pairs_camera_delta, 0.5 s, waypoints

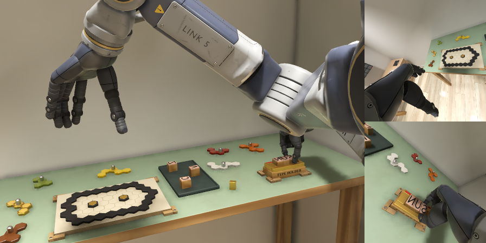R 341 112 1032, 6 96 27, -32 -24 92, 15, tips 15 26 124, 15 66 126, 6 45 63, -10 43 56, -22 42 51. L -144 1 542, 6 96 27, 83 11 -54, 96, tips 15 12 123, 21 -106 124, 4 -106 125, -13 -107 122, -28 -104 102. Base. Camera 1322, -5 -96 -27

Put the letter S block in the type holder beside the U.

R: position x=+0 y=+1 z=+1 grip=+6 thumb thumb_x=+0 thumb_y=-4 thumb_z=+0 index index_x=+0 index_y=+3 index_z=+0 middle middle_x=+0 middle_y=+0 middle_z=+0 ring ring_x=+0 ring_y=-1 ring_z=+0 little little_x=+0 little_y=+0 little_z=+0 | L: position x=+0 y=+0 z=+0 | base forward=+0 left=+0 turn_left=+0.0
